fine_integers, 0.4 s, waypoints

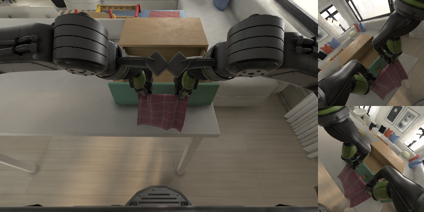R 366 -62 1064, -4 10 -99, 94 34 0, 0, tips 17 39 125, 22 51 126, 9 53 125, -11 42 119, -28 49 109. L 368 35 1064, -4 -10 -99, -94 34 0, 0, tips 13 -46 122, 22 -56 127, 4 -58 123, -13 -51 122, -27 -53 109. Base. Head 0 54. Camera 96 -2 1376, 59 0 -81, 0 -100 0
36638,-6169,106401,-17585,-24931,-984,0,1690,3883,12489,2185,5061,12568,889,5299,12532,-1103,4246,11893,-2772,4894,10900,36802,3473,106439,17539,-24990,880,0,1335,-4603,12179,2174,-5580,12717,427,-5810,12309,-1290,-5092,12165,-2730,-5268,10909,0,0,0,-6,9415

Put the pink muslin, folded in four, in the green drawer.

36654,-6140,106404,-17594,-24936,-958,0,2168,8420,9604,1769,2504,11172,515,3954,11814,-1080,4216,11876,-2793,4891,10877,36813,3523,106433,17534,-24981,899,13,2158,-8096,9762,1856,-2516,11198,480,-5129,11972,-1290,-5132,12161,-2722,-5265,10910,-234,-3138,0,0,9411
